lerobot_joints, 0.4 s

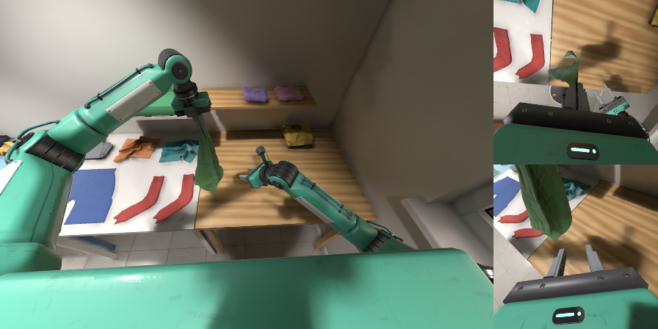R joints 22 27 -45 121 28 -66 12, 521 -22 231, 52 53 -66, 71 -70 0, 40. L joints 77 33 -65 95 84 -101 60, 612 134 406, 1 -14 -99, 0 -99 14, 2. Torso joints 808. Base. Head -3 52. Camera 124 -2 793, 62 -3 -78, -5 -100 0
{"right_j1.pos": 21.5, "right_j2.pos": 26.9, "right_j3.pos": -44.7, "right_j4.pos": 121.3, "right_j5.pos": 28.0, "right_j6.pos": -66.0, "right_j7.pos": 12.1, "right_grip.pos": 36, "left_j1.pos": 76.9, "left_j2.pos": 32.8, "left_j3.pos": -65.0, "left_j4.pos": 95.2, "left_j5.pos": 83.8, "left_j6.pos": -101.3, "left_j7.pos": 59.6, "left_grip.pos": 2, "t1.pos": 808.0, "forward.pos": 0.0, "left.pos": 0.0, "turn_left.pos": 0.0, "pan.pos": -2.9, "tilt.pos": 51.6}

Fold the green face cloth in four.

{"right_j1.pos": 21.3, "right_j2.pos": 27.1, "right_j3.pos": -44.7, "right_j4.pos": 121.9, "right_j5.pos": 27.7, "right_j6.pos": -66.2, "right_j7.pos": 12.3, "right_grip.pos": 36, "left_j1.pos": 77.0, "left_j2.pos": 33.0, "left_j3.pos": -64.9, "left_j4.pos": 95.9, "left_j5.pos": 84.0, "left_j6.pos": -101.4, "left_j7.pos": 59.9, "left_grip.pos": 1, "t1.pos": 808.0, "forward.pos": 1.9, "left.pos": -0.2, "turn_left.pos": 0.0, "pan.pos": -2.9, "tilt.pos": 51.6}
